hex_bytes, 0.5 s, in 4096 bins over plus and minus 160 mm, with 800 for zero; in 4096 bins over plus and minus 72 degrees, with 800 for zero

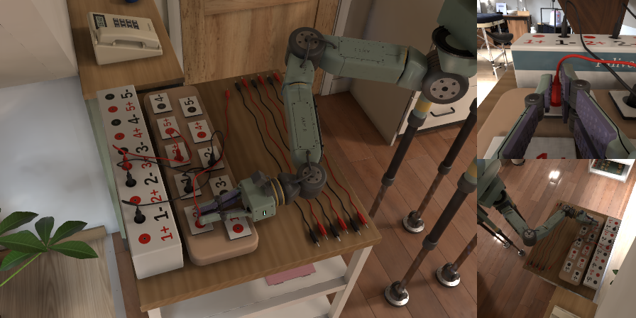R -39 850 588, -94 11 -32, -33 -2 95, 10. Base. Camera 920, 3 75 66, 100 -4 0

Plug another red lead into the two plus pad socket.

8737FE7F87F98467FDFFF800800800
